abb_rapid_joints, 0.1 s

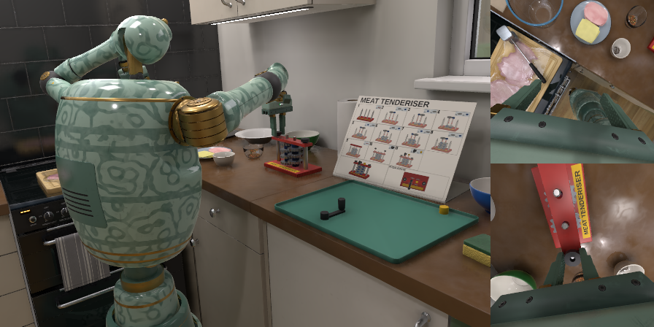R joints 108 -1 -105 34 -107 110 -74, 630 -68 130, 0 0 -100, -95 30 0, 28. L joints 166 77 -116 131 159 -127 99, 336 330 284, 29 0 -96, 0 -100 0, 110. Torso joints 319. Base. Camera -626 -937 446, 74 61 -27, 62 -78 -6
T_ROB_R: MoveAbsJ [108.1,-1.3,-104.6,34.0,-107.4,110.0,-74.2], vmax, fine, tool0;
T_ROB_R: g_MoveTo 27.7;
T_ROB_L: MoveAbsJ [165.9,77.1,-115.7,130.8,159.0,-126.6,98.5], vmax, fine, tool0;
T_ROB_L: g_MoveTo 110.0;
Set_torso [319.3];
Set_base [0.0,0.0,0.0];

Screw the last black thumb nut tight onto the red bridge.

T_ROB_R: MoveAbsJ [107.7,-1.0,-103.3,34.5,-108.9,110.3,-47.8], vmax, fine, tool0;
T_ROB_R: g_MoveTo 18.0;
Set_base [0.1,0.0,0.0];
